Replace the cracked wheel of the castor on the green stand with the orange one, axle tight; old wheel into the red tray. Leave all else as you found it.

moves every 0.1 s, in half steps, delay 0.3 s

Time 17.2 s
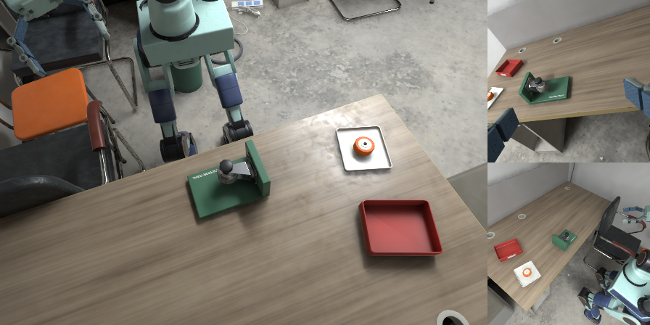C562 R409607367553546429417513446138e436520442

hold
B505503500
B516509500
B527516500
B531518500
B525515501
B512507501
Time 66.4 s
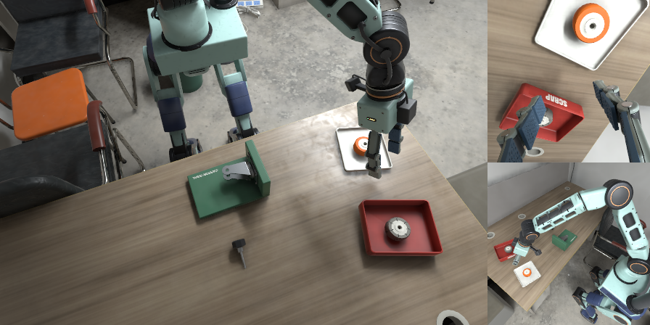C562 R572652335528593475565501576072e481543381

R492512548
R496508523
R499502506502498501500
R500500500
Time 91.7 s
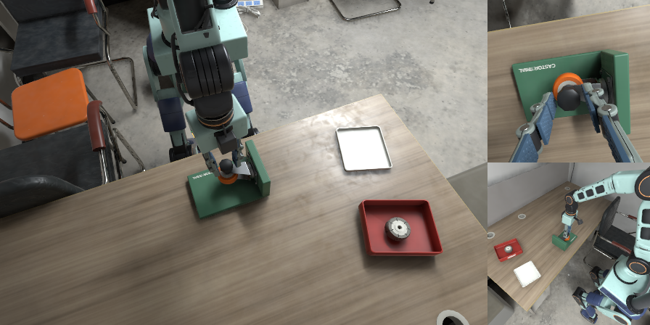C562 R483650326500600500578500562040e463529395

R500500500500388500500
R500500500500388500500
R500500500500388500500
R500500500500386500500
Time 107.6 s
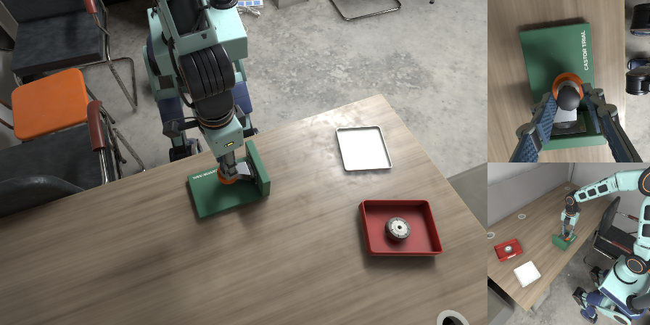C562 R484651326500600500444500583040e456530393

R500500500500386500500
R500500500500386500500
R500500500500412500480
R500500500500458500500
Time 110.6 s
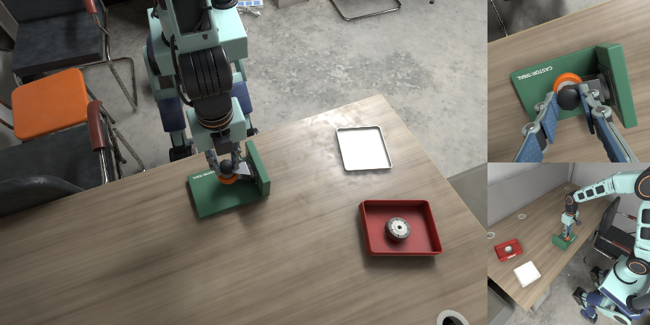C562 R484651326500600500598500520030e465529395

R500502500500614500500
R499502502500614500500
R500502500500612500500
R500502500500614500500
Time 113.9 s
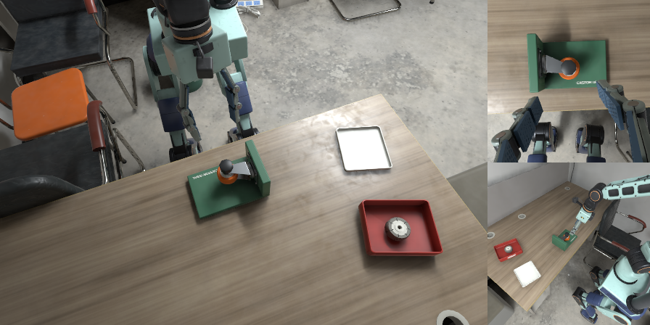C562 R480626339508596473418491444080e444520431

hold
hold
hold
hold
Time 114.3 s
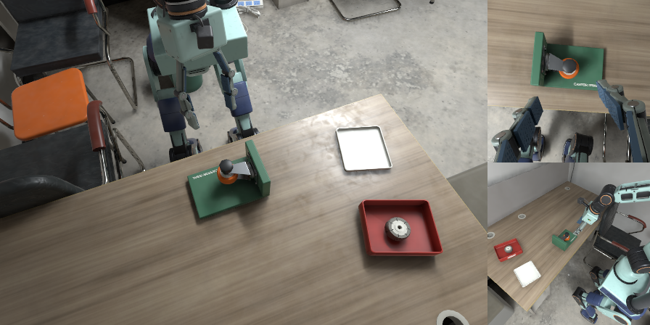C562 R479622343509594466423485438080e436522438

hold
hold
hold
hold
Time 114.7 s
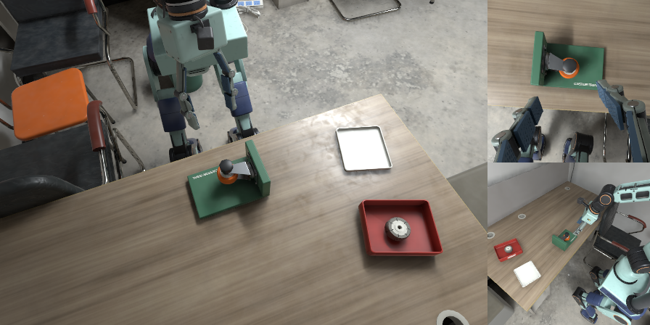C562 R479622343509594467423485438080e436522438

hold
hold
hold
hold
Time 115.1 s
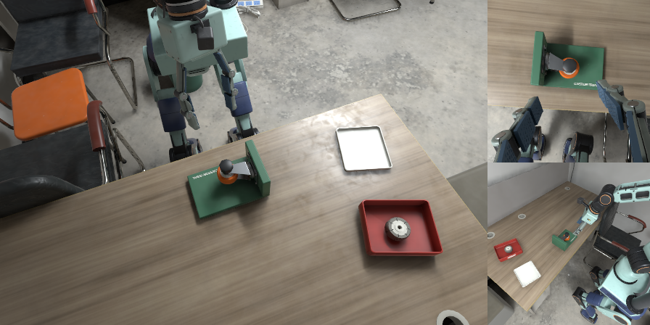C562 R479622343509594467423485438080e436522438

done
